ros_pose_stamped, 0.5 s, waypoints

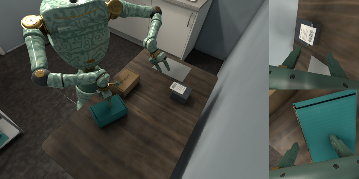R 473 -31 85, 11 -1 -99, 99 3 11, 81. L 484 413 164, 62 27 -73, -67 -30 -68, 64. Base. Camera 1039 -198 945, -51 34 -79, 51 86 4
right_pose: {position: {x: 0.4734, y: -0.0312, z: 0.0848}, orientation: {x: 0.697, y: 0.715, z: 0.034, w: 0.041}}
right_gripper: {position: 0.0806}
left_pose: {position: {x: 0.4844, y: 0.4128, z: 0.1643}, orientation: {x: -0.782, y: 0.505, z: -0.202, w: 0.304}}
left_gripper: {position: 0.0644}
base: {forward: 0.0000, left: 0.0000, turn_left: 0.000}

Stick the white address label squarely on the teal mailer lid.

right_pose: {position: {x: 0.5055, y: -0.0631, z: 0.1397}, orientation: {x: 0.698, y: 0.715, z: 0.035, w: -0.004}}
right_gripper: {position: 0.0338}
left_pose: {position: {x: 0.5235, y: 0.4241, z: 0.1041}, orientation: {x: -0.693, y: 0.442, z: -0.312, w: 0.477}}
left_gripper: {position: 0.0242}
base: {forward: 0.0000, left: 0.0001, turn_left: 0.000}
